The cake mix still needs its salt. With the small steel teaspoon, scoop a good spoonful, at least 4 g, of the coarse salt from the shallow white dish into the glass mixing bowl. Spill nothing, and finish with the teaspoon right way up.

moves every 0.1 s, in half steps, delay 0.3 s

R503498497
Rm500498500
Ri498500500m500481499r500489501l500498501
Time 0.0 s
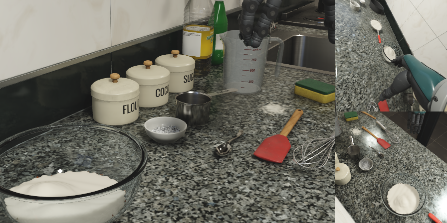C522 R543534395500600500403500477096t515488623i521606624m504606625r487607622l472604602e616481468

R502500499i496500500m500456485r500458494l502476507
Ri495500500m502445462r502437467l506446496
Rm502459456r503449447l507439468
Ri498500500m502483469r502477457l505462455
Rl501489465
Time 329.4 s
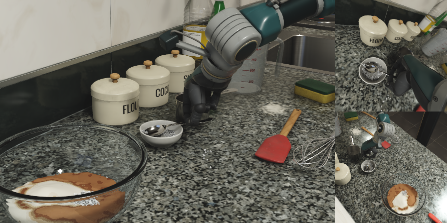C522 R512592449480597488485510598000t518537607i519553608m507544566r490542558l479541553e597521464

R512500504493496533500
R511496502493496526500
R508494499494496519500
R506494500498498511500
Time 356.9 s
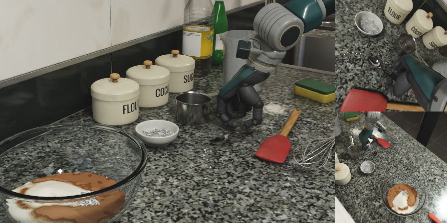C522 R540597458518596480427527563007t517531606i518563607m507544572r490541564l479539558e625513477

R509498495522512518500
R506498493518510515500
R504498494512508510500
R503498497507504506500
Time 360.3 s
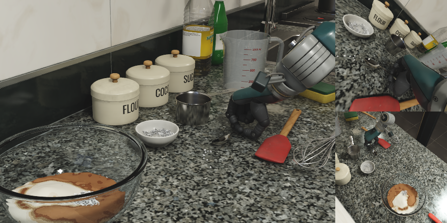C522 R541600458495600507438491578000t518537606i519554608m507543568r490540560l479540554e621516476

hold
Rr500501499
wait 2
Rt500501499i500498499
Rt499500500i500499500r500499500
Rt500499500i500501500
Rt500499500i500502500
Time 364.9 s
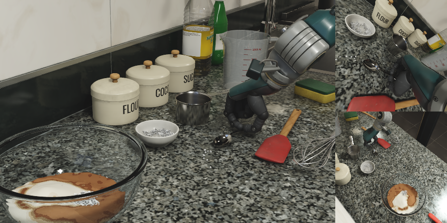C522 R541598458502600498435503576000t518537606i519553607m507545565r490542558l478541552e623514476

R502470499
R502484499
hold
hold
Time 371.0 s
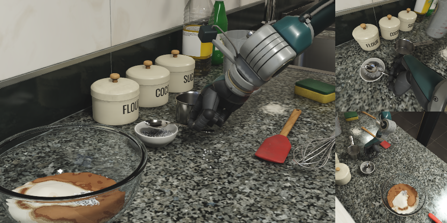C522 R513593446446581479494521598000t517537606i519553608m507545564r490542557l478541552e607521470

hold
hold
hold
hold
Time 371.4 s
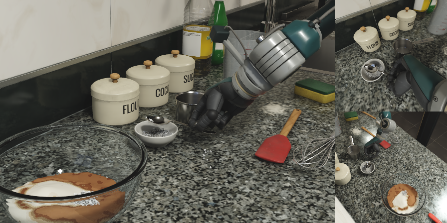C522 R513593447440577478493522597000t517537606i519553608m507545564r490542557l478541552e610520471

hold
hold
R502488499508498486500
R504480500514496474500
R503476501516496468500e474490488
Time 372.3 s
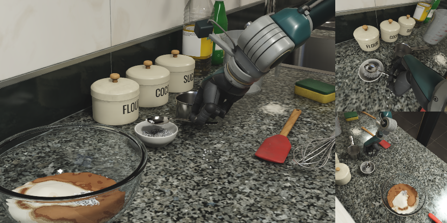C522 R514589448457589484494514599000t517537606i519553608m507545564r490542557l478541552e606520470

R496476500515496467500
R495478498515496467500
R494480496516496468500
R494480496516498468500
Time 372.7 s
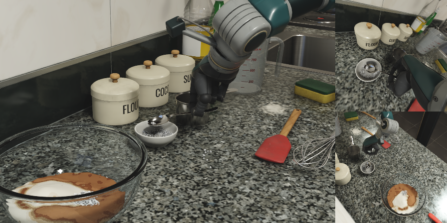C522 R514585448482598493493505600000t517537606i519553608m507545564r490542557l478541552e598519465

R495480493515498467500
R495480491515496467500
R493482492516496468500
R492484490516496468500e452496445
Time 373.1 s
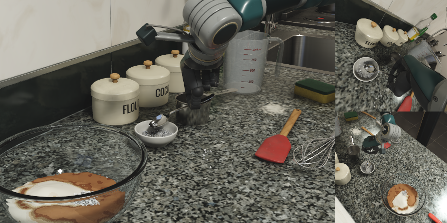C522 R514581448507600504491497600000t517537606i519553608m507545564r490542557l478541552e588519457

R492484490515496467500e455494442
R489484489515496467500
R489488489516496468500
R489490489516496468500
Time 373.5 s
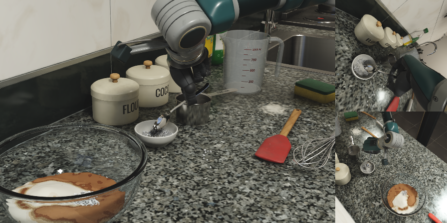C522 R513577446532593516486489598000t517537606i519553608m507545564r490542557l478541552e578518447

R490490491514496469500
R495492493508498482500
R502496495504498494500
R506498500
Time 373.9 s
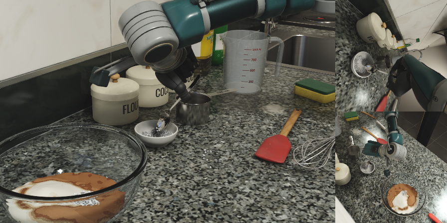C522 R510574445554580526479483596000t517537606i519553608m507545564r490542557l478541552e569519433

hold
hold
hold
hold
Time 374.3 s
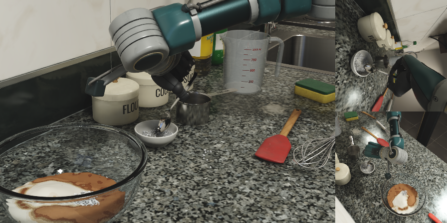C522 R510574444558576529477481596000t517537606i519553608m507545564r490542557l478541552e567520428

R503498497
hold
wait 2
R509508495501502502500e498502494
R512518493e501504497
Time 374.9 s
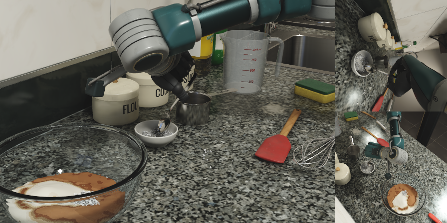C522 R510574444558576529477481595000t517537606i519553608m507545564r490542557l478541552e566520427

R512520493501500504500e500506500
R509516495501500508500
R509512490503502518500
R511510485503504526500
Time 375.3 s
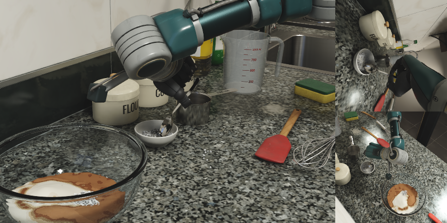C522 R511577443557577529478480596000t517537606i519553608m507545564r490542557l478541552e567520427

R513510484505504530500
R512512487506504532500
R509514490506504532500
R508516493505504530500
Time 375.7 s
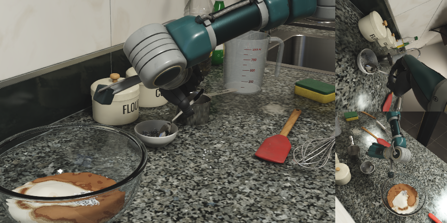C522 R512580441543585531484474595000t517537606i519553608m507545564r490542557l478541552e569520433

R507516495507504530500
R505516496507504530500
R505516496505504530500
R503516497507502530500
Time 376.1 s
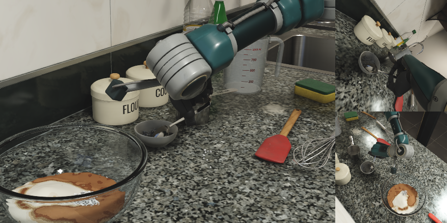C522 R513584440525591533493467594000t517537606i519553608m507545564r490542557l478541552e572522437

R504510499504502518500
hold
hold
hold
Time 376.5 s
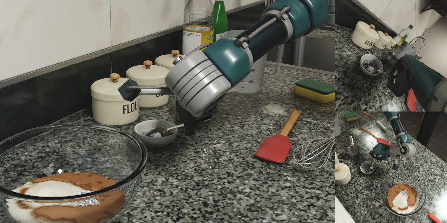C522 R512588440506592538502462592000t517537606i519553608m507545564r490542557l478541552e574524440

hold
R502498499501498502500
R503496501
R503496501500500500500
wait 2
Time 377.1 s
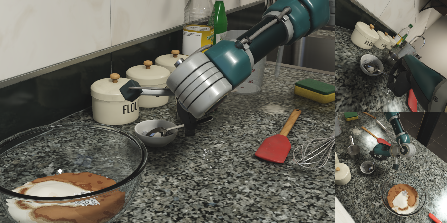C522 R512588440505592538503462592000t517537606i519553608m507545564r490542557l478541552e574525441

hold
hold
hold
hold
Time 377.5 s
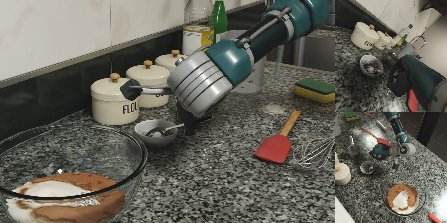C522 R512588440505592538503462593000t517537606i519553608m507545564r490542557l478541552e574525441

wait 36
R503508497502504512500e496502495
R502516495504506522500
R502512493500508522500
R501506491496510517500
R500500487493510511500
R499494485491510505500
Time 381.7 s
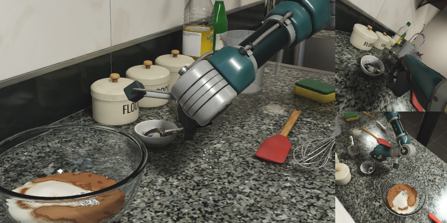C522 R512590439497592539509461592000t517537606i519553608m507545564r490542557l478541552e574525441

R500490487488510507500
R501494491484512508500
R505498496481510511500
R506502500480508514500
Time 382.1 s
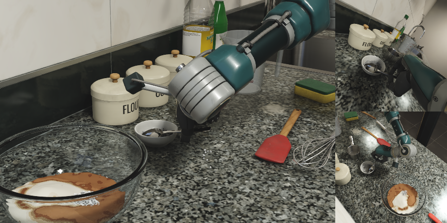C522 R511590437493594534519468593000t517537606i519553608m507545564r490542557l478541552e574526440

R506502500478508515500
R506502500478506515500
R506504500478506515500
R504504500478508515500
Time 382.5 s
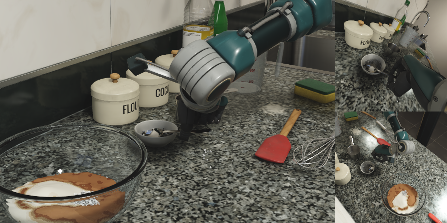C522 R511590436486597521529484594000t517537606i519553608m507545564r490542557l478541552e577526444

R504504499478506517500
R506504498478506517500
R508504499479506518500
R507502502482504520500
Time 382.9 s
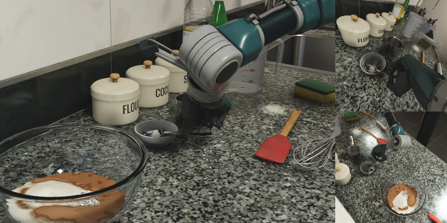C522 R511591436476597505534503594000t517537606i519553608m507545564r490542557l478541552e582526450

R508500504484502519500
R508500504486500520500
R507498508492496524500e535486530
R509496512496492525500e536486529
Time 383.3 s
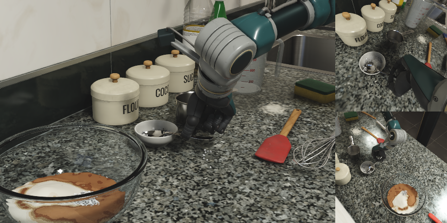C522 R511593436463592493536522591000t517537606i519553608m507545564r490542557l478541552e588526457

R509494514501488525500
R507496514503486525500
R506496515502486523500
R506496515503486520500
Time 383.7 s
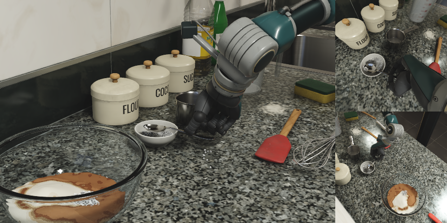C522 R512592438447584486527532591000t517537606i519553608m507545564r490542557l478541552e596523463

R505496509503490514500
R503498501
hold
hold
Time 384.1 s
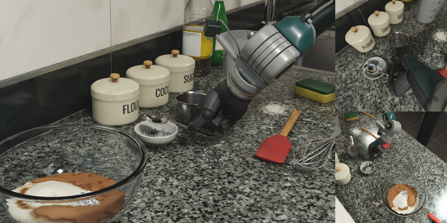C522 R512591441436575482513533594000t517537606i519553608m507545564r490542557l478541552e604522468

hold
hold
hold
hold
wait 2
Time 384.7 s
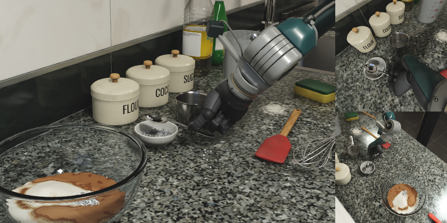C522 R512591441435574482512533594000t517537606i519553608m507545564r490542557l478541552e605522469

hold
R505492502508496488500
R507488508515490477500
R505486509518488474500
R503486509518490474500
R503486509520490473500
R503486507520490473500
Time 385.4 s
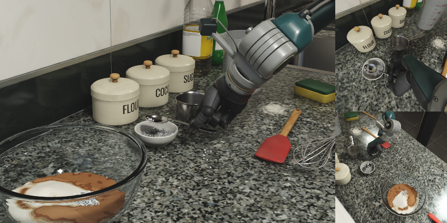C522 R513590443445582485510525596000t517537606i519553608m507545564r490542557l478541552e604522468

R502486506520490473500
R501486504517488472500
R500486504517488472500
R498486505520490473500
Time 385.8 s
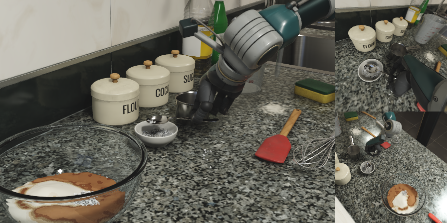C522 R514588445464593494506509599000t517537606i519553608m507545564r490542557l478541552e599522465

R498486505521490475500
R499486503518490474500e470494477
R499486503518490474500
R496486501520488473500
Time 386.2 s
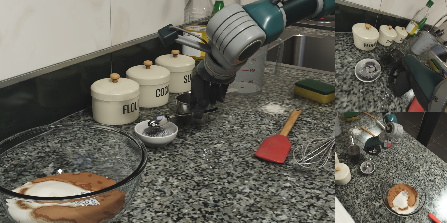C522 R514585447485599505498495600000t517537606i519553608m507545564r490542557l478541552e593522461

R496490501520488473500
R496490501518490474500
R496490500518490474500
R495490498518488474500
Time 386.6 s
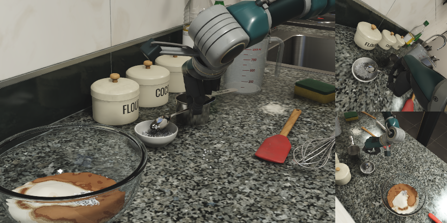C522 R514582448506598520485481597000t517537606i519553608m507545564r490542557l478541552e585521455

R495496498516490479500
R497500499513494484500
R502508499508496493500
R503514497503500503500
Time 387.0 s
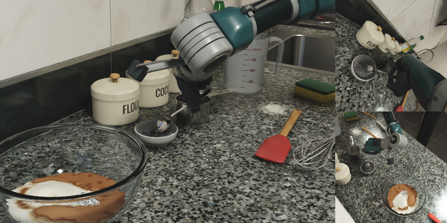C522 R513581449521592531475474593000t517537606i519553608m507545564r490542557l478541552e581521450

R505516496500504517500
R505516492500504528500e511506511
R503516490500504530500e507504508
R500516489500506528500
